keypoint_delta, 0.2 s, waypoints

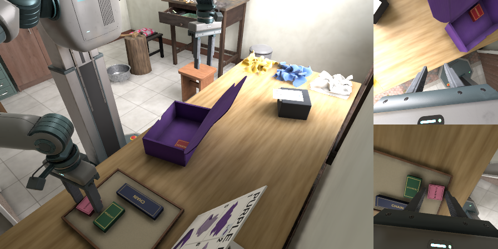R -300 588 382, 0 100 0, -90 -1 43, 64. L 53 439 925, -5 99 -10, -81 -9 -58, 56. Base. Camera 617, -2 63 77, 100 4 0

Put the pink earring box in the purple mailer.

R500502501477499508524500486 L500500501 B500500500
